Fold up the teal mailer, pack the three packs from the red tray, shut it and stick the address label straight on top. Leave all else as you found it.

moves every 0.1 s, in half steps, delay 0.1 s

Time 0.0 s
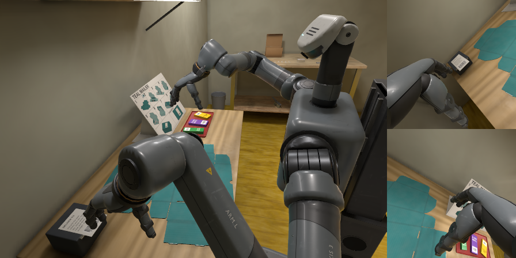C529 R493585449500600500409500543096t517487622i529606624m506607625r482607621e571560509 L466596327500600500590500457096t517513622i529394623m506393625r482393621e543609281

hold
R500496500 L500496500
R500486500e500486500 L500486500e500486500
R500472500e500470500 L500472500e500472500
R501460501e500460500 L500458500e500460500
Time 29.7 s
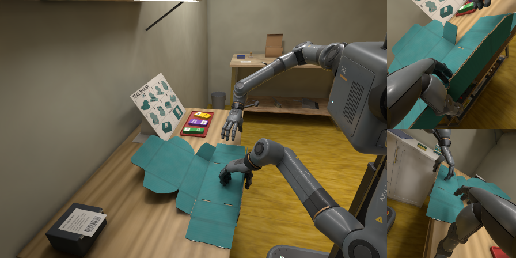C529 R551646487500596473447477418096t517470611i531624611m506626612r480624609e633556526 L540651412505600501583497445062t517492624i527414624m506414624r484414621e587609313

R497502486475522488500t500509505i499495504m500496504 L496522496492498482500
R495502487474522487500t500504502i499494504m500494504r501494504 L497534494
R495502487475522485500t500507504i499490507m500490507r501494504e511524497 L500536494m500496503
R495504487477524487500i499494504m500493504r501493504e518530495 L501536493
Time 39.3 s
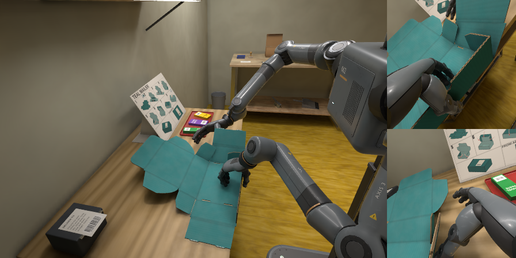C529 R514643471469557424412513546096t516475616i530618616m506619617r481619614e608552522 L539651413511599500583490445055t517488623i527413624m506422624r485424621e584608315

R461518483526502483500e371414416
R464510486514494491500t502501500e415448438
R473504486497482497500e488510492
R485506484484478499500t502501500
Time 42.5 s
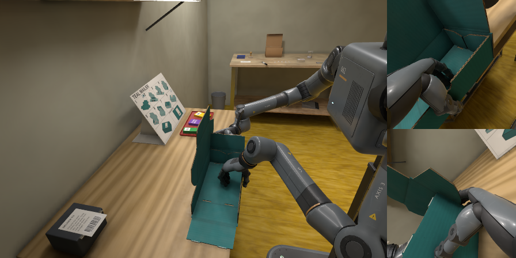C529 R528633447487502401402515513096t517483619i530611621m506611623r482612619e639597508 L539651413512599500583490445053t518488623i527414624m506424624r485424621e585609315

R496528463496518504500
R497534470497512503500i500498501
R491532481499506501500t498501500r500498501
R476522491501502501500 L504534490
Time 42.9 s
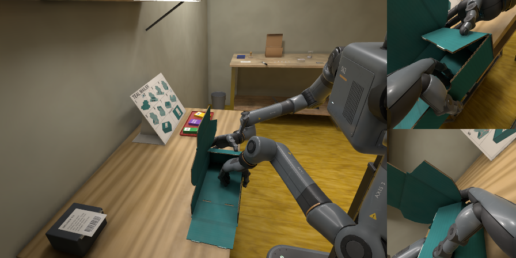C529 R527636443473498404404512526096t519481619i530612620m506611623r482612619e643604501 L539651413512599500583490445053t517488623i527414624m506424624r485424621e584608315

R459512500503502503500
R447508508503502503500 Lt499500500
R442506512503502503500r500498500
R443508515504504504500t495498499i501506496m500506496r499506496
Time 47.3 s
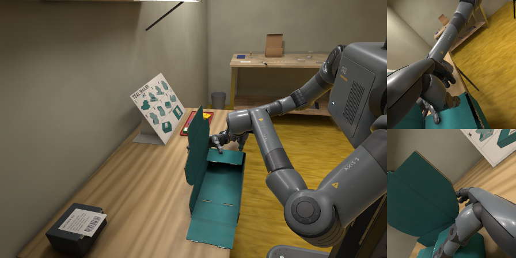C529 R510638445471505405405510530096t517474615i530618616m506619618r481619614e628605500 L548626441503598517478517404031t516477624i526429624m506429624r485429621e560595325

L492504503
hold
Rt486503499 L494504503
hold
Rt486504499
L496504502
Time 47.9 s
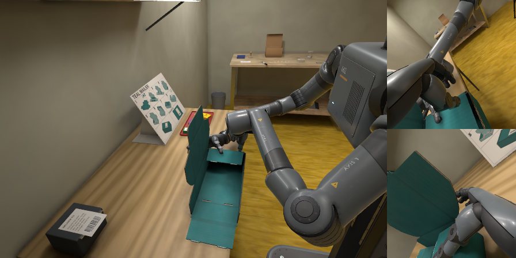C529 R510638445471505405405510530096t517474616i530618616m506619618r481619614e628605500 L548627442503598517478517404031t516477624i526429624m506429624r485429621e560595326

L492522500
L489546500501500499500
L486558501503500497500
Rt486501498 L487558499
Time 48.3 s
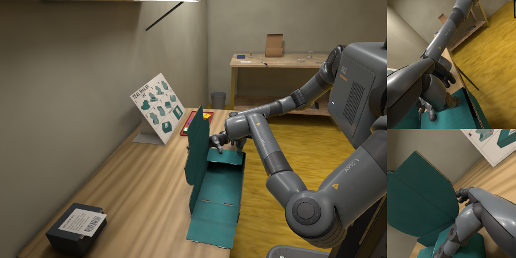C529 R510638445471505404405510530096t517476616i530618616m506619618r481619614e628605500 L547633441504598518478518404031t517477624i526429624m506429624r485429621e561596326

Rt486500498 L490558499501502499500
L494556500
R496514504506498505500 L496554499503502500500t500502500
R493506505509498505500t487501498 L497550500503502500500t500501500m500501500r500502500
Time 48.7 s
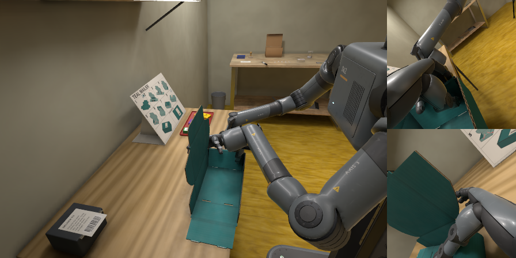C529 R510638445471506404405510530096t516475616i530618616m506619618r481619614e628605500 L546643441505598519477519405032t516478623i526429624m506429624r485429621e563599326

R490500505510498504500 L496534502t501497500m500500501r500505500
R489498503509498502500 L497514503501500499500t501492499i500502500m500501500
R490500502506498503500t492500499 L497502503501500499500r500501500
Rt495499499 Lt501492499i500503500m500502500r500502499
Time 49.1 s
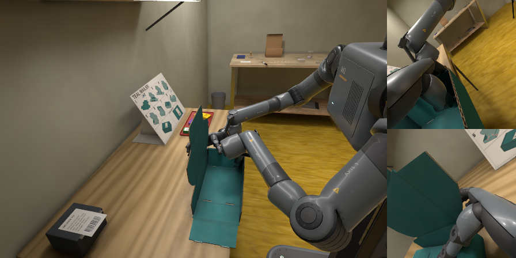C529 R509637445472512405405509529096t510476616i530618616m506619618r481619614e626601504 L545649441505598520477521405030t517476623i526430624m506430625r485431621e565600326

R494504503t498500500 L500500500503500500500t501492498i500504499m500502499
Rt500501500 Lt501492498i500505499m500503499
Rt501502501 L500500500503500500500t501492498i500506499m500503499
Rt502502501 Lt501492498r500502500
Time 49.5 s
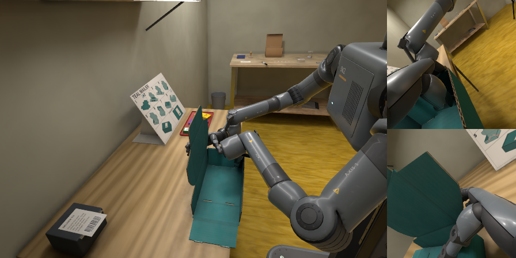C529 R508637445473512405404508529096t510474615i530618616m506619618r481619614e626600504 L545649441505597522476522405024t517472623i525432624m506431624r485432621e565600326

Rt502501500 L500498500504500498500t501491498i500506499m500503499
Rt502501500 L500500500t501489498r500503499
Rt502500500 Lt501488497i500507498m500503499
L500500503503500500500t501487497i499508498m500504499r500503499
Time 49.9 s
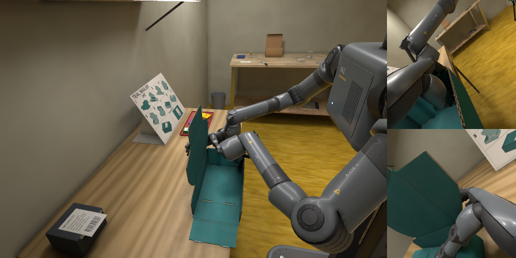C529 R508637445472512405404507529096t514477616i530618616m506619618r481619614e626601504 L545649441506597523477524406023t517472623i525432624m506432624r486432621e566601325

Rt501498499 Lt501486496m500505499
Rt501498499 L500500500t501485496i499509498
Lt501484496
Rt500497499 Lt502483496i499510498m500505499
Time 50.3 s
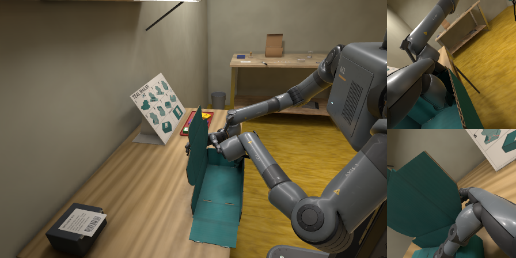C529 R508637446473512405404507528096t517477616i530618616m506619618r481619614e626601503 L545649442506597524477525406020t517470623i525434624m506434624r486433620e566601325

Lt502483495m500505499r500503500
Lt502483494i499511497m500506498
Rt500498499 Lt502482494i499512497m500506498r500503499
L500500500501500499500t502481493m500506498r500504499
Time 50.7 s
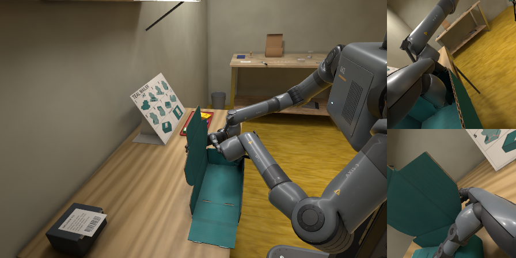C529 R508637445473512405404507528096t517474616i530618616m506619618r481619614e626601503 L545649442506597524477525406014t516467622i525437624m506436623r486435621e566601325

R503500500t499499499 Lt503481493i499511496m500506498
R504498498 Lt503480492i499512496m500506498
Rt498499499 Lt503480492r500503500
Lt503480492i499511496m500505498
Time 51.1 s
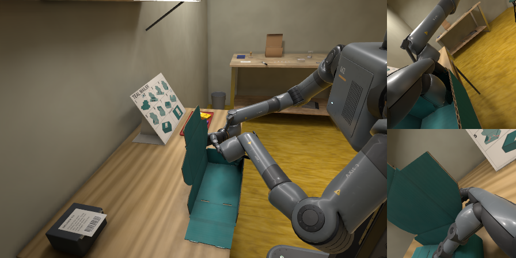C529 R508637445472512405404507529096t518476617i530618616m506619618r481619614e626601504 L545649442507597525477526406006t516463621i525441623m506439623r486438620e566601325

Lt504479492i499511496m500506499r500503499
Lt504479492i499512496r500504499
R501502501t498496498 Lt504478491i499513495m500507498
R501512501t499497498 Lt504479491i499514495m500508497
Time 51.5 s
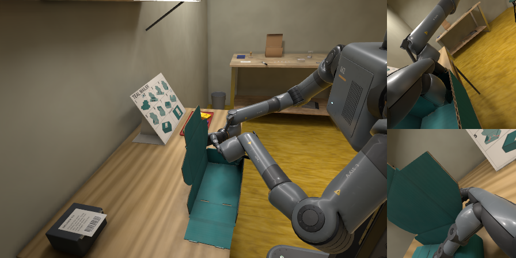C529 R508637445473512405404507528096t517475616i530618616m506619618r481619614e626601504 L545649442507597525477526406004t516461622i525441623m506440623r486439620e566601325

R501522501 Lt503483494i499511497m500506498
R500530500 Lt503486495i499509497
R500532500t493498498 Lt503488496i500508498m500504499r500503499
Rt491498498 Lt503489496i500506498
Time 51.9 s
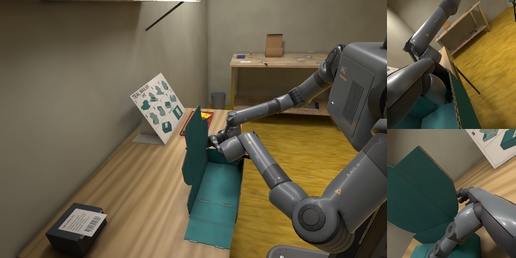C529 R509639445473512405404508528096t525474616i530618616m506619618r481619614e626602502 L545649442506597525477526406005t516462622i525441624m506441624r486439620e566601325

R500520500t484499498 Lt503490496i500505498m500503499r500502500
Rt482500498 Lt502491497
Rt480500498 Lm500502499
R500510500t478500497 Lt503486496i500508498m500505499r500503499
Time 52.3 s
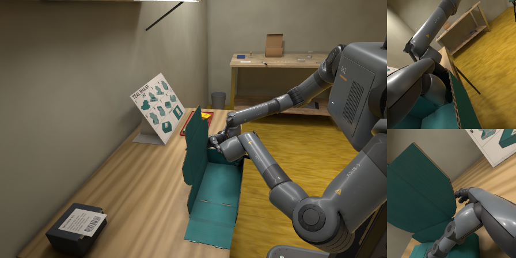C529 R508640445473512405405510528096t529475616i530618616m506619618r481619614e626602502 L546649442506597525477526406006t516463623i525441624m506440624r486439621e566601326

R499488507t477498496 Lt504474489i499515495m500508497r500505498
R499468516502502507500t477498496e512490514 Lt506466482i498519491m500511495r500506498
R502466524500502508500t482496495e515490514 Li498520491r500507498
R506472535t490495496 Lt507466482i498520491m500513495
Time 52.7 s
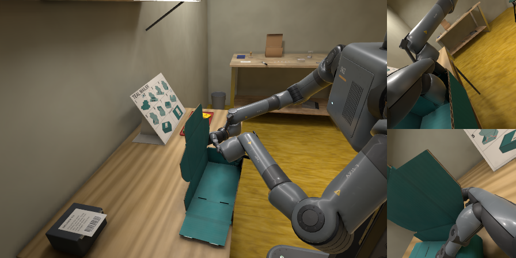C529 R508636447472513405405509530096t509478616i530618616m506619618r481619614e626599506 L545649442507597525477526406004t516462622i524442624m506441624r486439621e566601326

R516480556t496495496
R523484578 Lr500508497
R526488584t509500502 Lt507465481m500512494
R530490577t513502504 L506500500500498500500
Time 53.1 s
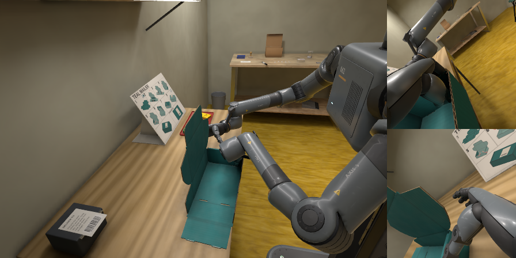C529 R512632461471512405405507530096t503472612i530618616m506619618r481619614e631597508 L545649442507597525476526406004t516462623i524442624m506442624r486440621e566601325

R541494565e537486513 L522500496500494500500
R544496546t506501501 L538500494500490500500
R529496524 L529500495
hold
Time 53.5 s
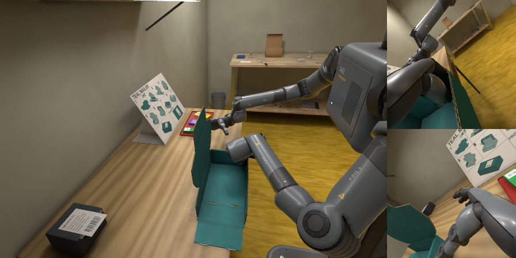C529 R520631473471512405405507530096t516475616i530618616m506619618r481619614e640595511 L550649441506597525481525405003t516462623i524442624m506442624r486441620e569602323

hold
hold
hold
hold
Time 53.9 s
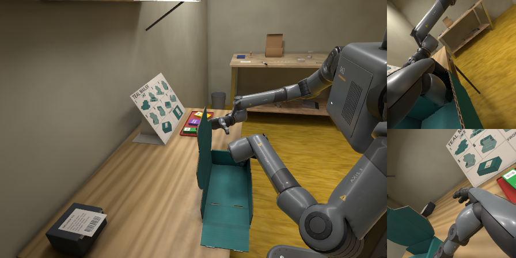C529 R520631474471512405405507529096t517475616i530618616m506619618r481619614e641595511 L550649441506597525481525405003t516462623i524442624m506442624r486441620e570603323

L504498498r500505499
L506498497
L504498498
hold
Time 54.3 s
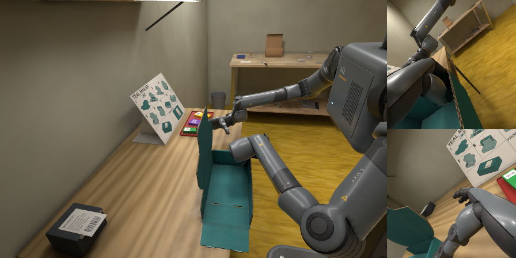C529 R520631474471512405405507529096t517475616i530618616m506619618r481619614e640595511 L551648441505597525481525405003t516462623i524442624m506442624r486441621e570603322

hold
R516500501514492505500t500502501i500497502m500497502r500497502 L501500501t505473487i499515493m500508496
R530500500527484509500t500504502m500498501r501494504 L500500503t502490497i500505498m500503499r500502499
R535500500532480510500t500516506i499491504m500495502 L502498504t500501500i500499500m500499500r500499500
R534500499530480511500t500503501i499495503m500496503r500496502 L502496504
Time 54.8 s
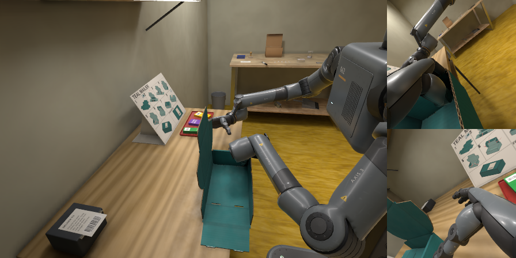C529 R523631474476521405403501524096t517477617i530616618m506617619r481616616e642593512 L551648441505597525481525405004t517462623i525442624m506442624r486441621e570603323

R534500499530480511500i500496503m500496503r500496502 L500484503i500499500m500499500r500499500
R534498499533480511500t500498500i500498502m500496503r501495503 L500466503
R532496497533480511500t500505503i499495503m500495503r500495503 L500434500501498501500t500503500i500497500m500497500r500496500
R531496499532480510500t500506503i499494503m500494503r501495502e509466519 L500410500t500505500i500497500m500496500r500497500
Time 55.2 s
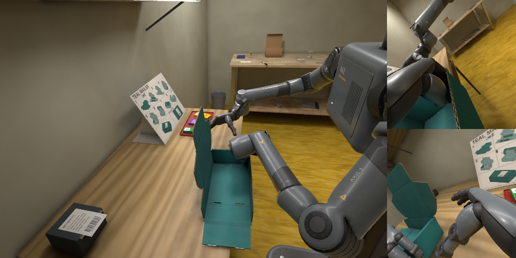C529 R531632474487541410401488509096t517481619i530610621m506612622r482610619e645588515 L551645442506597525481525405008t516465623i525440624m506440625r486440621e569603323

R531496499532480510500t500507502i499495502m500494501r500495501e509462519 L498412493501498499500t500511500i501491500m500491500r499492500
R531496499530480511500t500508502i500496501m500497500r501494500e512464516 L496430483500498497500t500505500i500496500m500497500r500498500
R530494497530482511500t500520505i499491503m500495501 L490456464501494496500t500507500i501493500m500494500r499494500
R531494496532480510500t500501500i500497500m500496500r500497500 L485476443505490494500t500503500m500497500r500497500
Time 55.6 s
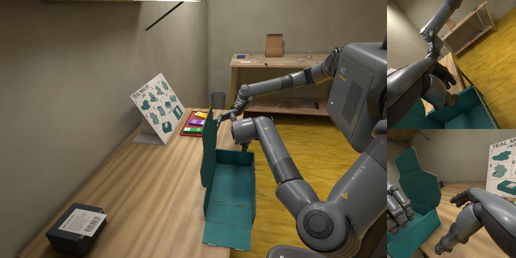C529 R538632474495560420402480491096t517490622i529602625m506605624r482604621e647580519 L551627440505597526483526405023t516473623i525433624m506433625r486433621e566599320

R531492493532480510500t500501500i500498499m500495500r500496500 L481490417508484491500t500507500i501492500m500493500r499493500
R529490492530480511500m500496500r500495500 L476492402507482490500t500503500i500498500m500498500r500497500
R525490488530480511500i500498499m500495500r500495500 L473494394507480490500t500505500i500497500m500496500r500496500
R520492478532478510500i500497500m500495500 L473494394508480488500r500497500
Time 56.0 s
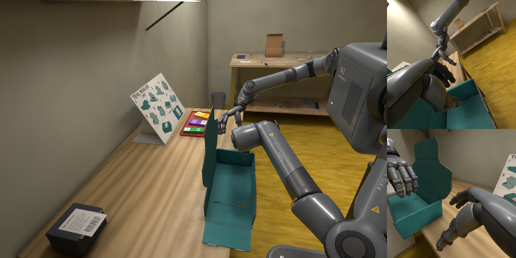C529 R545631473500577436407476472087t517495624i528597625m506600625r483598621e650572522 L547623424508595531494531405035t516478623i526426624m506428625r485428621e573594305

R510490460529476510500i500498500r500498500 L472496395509480487500e565458424
R500488441526474510500i500499500m500498500 L469496398511478485500
R493488425524474509500t500502499 L466496407512476481500
R488490418526474507500t500503499 L465496417515476478500
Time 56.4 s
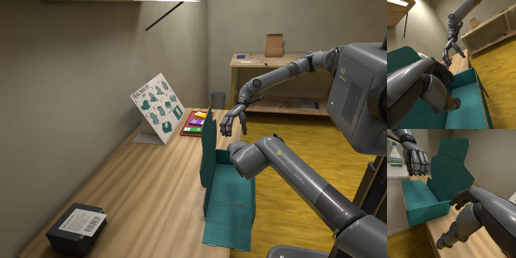C529 R547629466503589454416477451082t517496624i528594625m506595625r483595621e647566524 L542622402511591539512538408039t516481623i526425624m506425625r485425621e587585288

R488490416526472507500t500508501i500495501m500497500 L467498429516476477500
R488490416524472509500t500501500i500499500m500499500r500499500 L468500438517476475500
R489490417524472509500 L469500445517476475500
R491492418524472509500t500498499 L471502446516478477500
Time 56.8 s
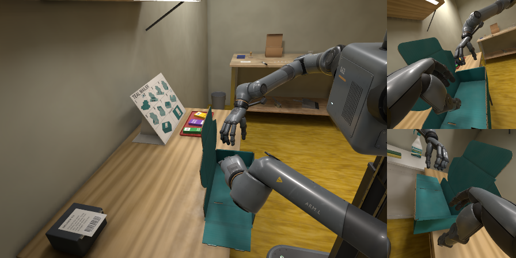C529 R545627449505596472429484431074t517502624i528591625m506593625r483595621e635570524 L535621387517583552535544418039t516481623i526425624m506425625r485425621e598583282

R491492418524472509500 L472502445516478477500
R492494420522472509500r500499500 L471502446519476477500
R491500427520474508500t500501500 L472506447519476477500
R489512444517480505500 L471508452516478477500
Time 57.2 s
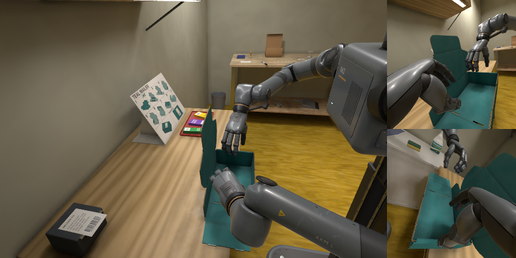C529 R544626432503600491447494416077t517500623i528593625m506594625r483594621e619578518 L529620375520572566556547432039t516481623i526425624m506425625r485425621e606586282

R487534467512486505500 L470512459515478475500
R482558487 L468518467515478475500
R477582498501498501500 L464524477516478474500e496512510
R476596505 L461528483514478473500
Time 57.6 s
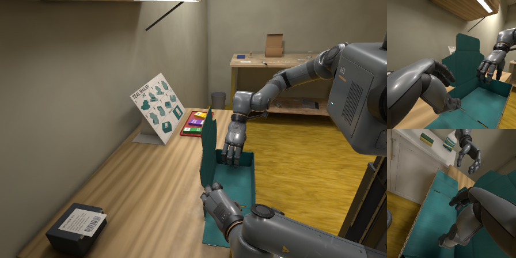C529 R541631424500600500456500410076t517500623i528593625m506594625r483593621e610584512 L523622367521561576573543446039t516481623i526425624m506425625r485425621e610589284

R480592506 L461534486513478474500
R487578505 L460536488513478474500
R496556502 L464534489513480474500
R500536500 L464534489513480474500
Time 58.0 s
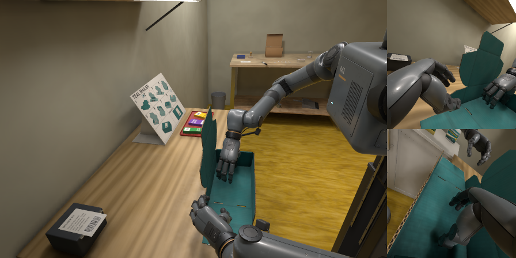C529 R536652424500600501457501410076t517500623i528593625m506594625r483593621e609590507 L513629363518547587589530465039t516481623i526425624m506425625r485425621e607592287

R503534506 L463538490512478473500
L453540495512478473500
Rm500503501 L442538507510482474500
Rm500504501 L436534520509486478500
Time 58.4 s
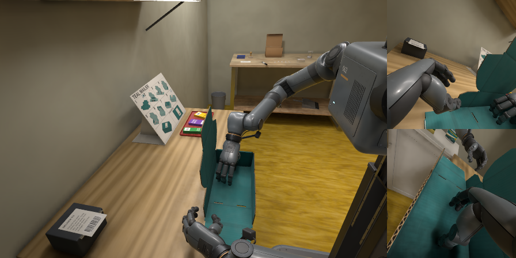C529 R536652423498600500457499410075t517500623i528592625m506591624r483593621e609591506 L506636361512535593597514482039t516481623i526425624m506425625r485425621e603596291

Rm500505501 L429532533506490481500e439512531
Rt500502501 L431528540502494486500e433508534
R502534507i500502500m500506501 L450518528501496493500e457504523
L479508511500498497500e485502508
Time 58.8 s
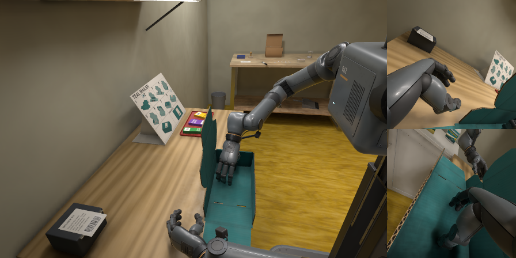C529 R536652423498600499457499410075t517499623i528592625m506591624r483593621e609591506 L492642367510528596599501489039t516481623i526425624m506425625r485425621e591599297

Rm500507501
hold
Rt500502500m500508501
Ri500502500
